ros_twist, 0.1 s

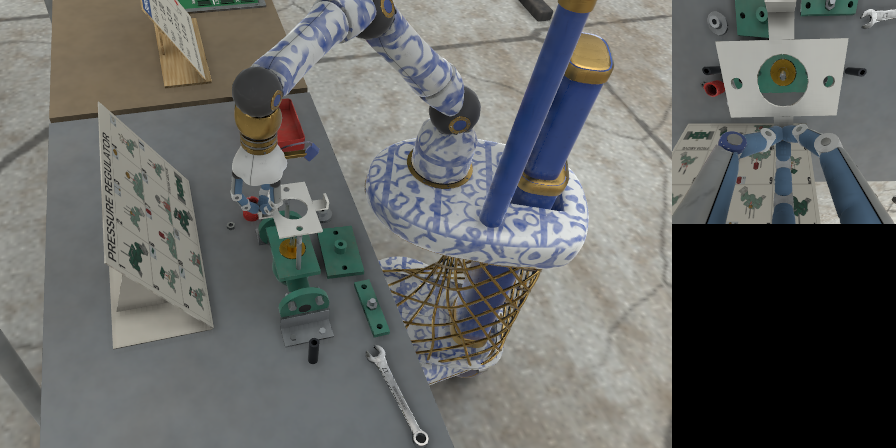R 408 379 252, 0 0 -100, 11 99 0, 1, tips 0 -9 145, 6 1 145, -10 5 146. Base. Camera 221 1095 1063, 4 -65 -76, -99 -14 7

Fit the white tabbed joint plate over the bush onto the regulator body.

twist: {linear: {x: 0.001, y: 0.000, z: -0.024}, angular: {x: 0.00, y: 0.00, z: 0.00}}
gripper: {position: 0.006}
thumb: {thumb_x: 0.000, thumb_y: 0.000, thumb_z: 0.000}
index: {index_x: 0.000, index_y: 0.000, index_z: 0.000}
middle: {middle_x: 0.000, middle_y: 0.000, middle_z: 0.000}
cmd_vel: {linear: {x: 0.000, y: 0.000}, angular: {z: 0.00}}
